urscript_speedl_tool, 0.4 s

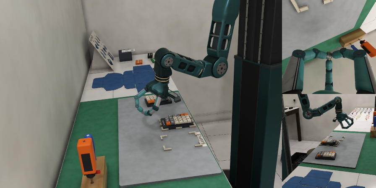R -38 519 1001, -57 74 -36, -42 -63 -65, 17, tips 0 -16 136, 16 9 136, -14 8 136. Base. Camera 663, -4 39 92, 100 9 0

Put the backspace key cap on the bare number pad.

speedl(in_tool([-0.017, -0.096, -0.029, 0.06, -0.42, 1.78]), a=5)
rq_move(252)
set_thumb([0.000, 0.000, 0.000])
set_index([0.000, 0.000, 0.000])
set_middle([0.000, 0.000, 0.000])
set_base([0.000, 0.000, 0.000])
